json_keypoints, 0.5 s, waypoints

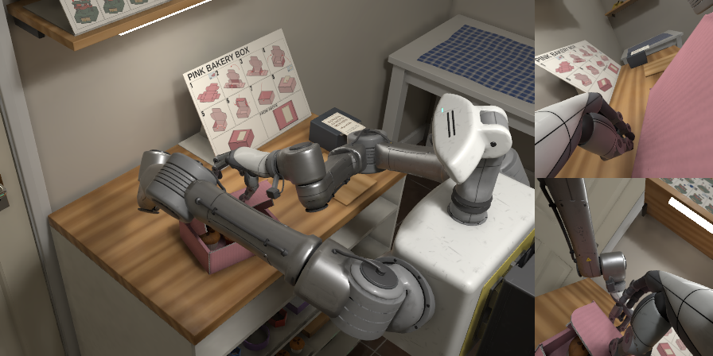R 589 50 1079, 40 6 -91, 90 15 40, 59, tips 12 13 134, 26 88 135, 7 89 135, -11 43 71. L 729 12 924, -13 -15 -98, -37 92 -9, 0, tips 18 -45 134, 26 -55 136, 7 -54 135, -11 -45 66. Base. Camera -237 875 2040, 51 -59 -62, -74 -67 3
{"right": {"points": [541.3, 42.3, 1188.4, 553.3, 44.2, 1062.6, 625.1, 55.8, 1094.7], "thumb": [12.4, 12.9, 134.4], "index": [25.6, 88.3, 135.2], "middle": [7.0, 89.0, 135.3], "ring": [-10.9, 43.3, 71.0]}, "left": {"points": [745.1, 29.4, 1041.6, 725.7, 21.0, 923.1, 733.2, 2.5, 924.9], "thumb": [17.5, -44.6, 134.4], "index": [26.0, -54.9, 135.5], "middle": [7.2, -54.0, 134.9], "ring": [-10.7, -44.5, 65.6]}, "base": [0.0, 0.0, 0.000]}

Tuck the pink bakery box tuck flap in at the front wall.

{"right": {"points": [534.9, 48.6, 1167.2, 543.6, 48.5, 1041.2, 616.9, 50.0, 1071.1], "thumb": [12.5, 12.8, 133.7], "index": [25.4, 88.7, 135.0], "middle": [7.0, 89.1, 135.3], "ring": [-10.9, 43.3, 70.1]}, "left": {"points": [745.1, 29.3, 1041.5, 725.8, 21.0, 923.0, 733.3, 2.5, 924.7], "thumb": [17.5, -48.3, 133.4], "index": [25.2, -52.2, 134.5], "middle": [6.9, -52.3, 134.1], "ring": [-10.7, -44.6, 65.5]}, "base": [0.0, 0.1, 0.000]}
